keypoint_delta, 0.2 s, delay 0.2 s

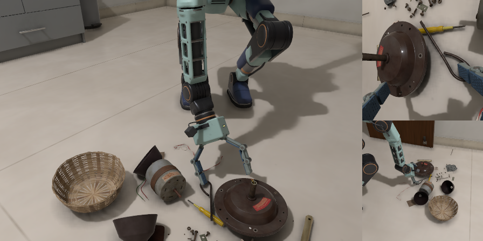R 133 587 617, 31 77 -56, -82 52 26, 137. Camera 636, 0 53 85, 100 0 0

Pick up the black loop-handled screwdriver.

R490470500447561540532477507
